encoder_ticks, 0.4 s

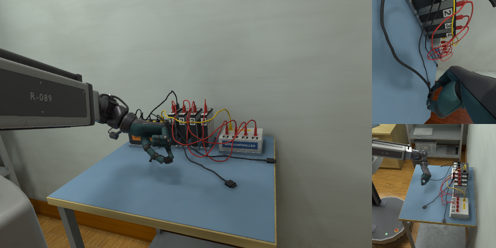R joints -15 72 25 -56 -82 50, 532 -45 92, -39 -57 -73, 81 -59 3, 2, tips 14 32 122, 16 66 123, 7 32 69, -8 28 64, -17 31 56. Torso joints 700. Base. Camera 3 -329 386, 88 35 -31, 34 -94 -9
1877,2868,25,1407,1113,2617,2,14,32,122,16,66,123,7,32,69,-8,28,64,-17,31,56,700,0,0,2048

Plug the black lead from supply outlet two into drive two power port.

1849,2947,5,1457,1192,2575,0,16,53,114,19,43,117,7,32,70,-8,28,64,-17,31,56,700,0,0,2048
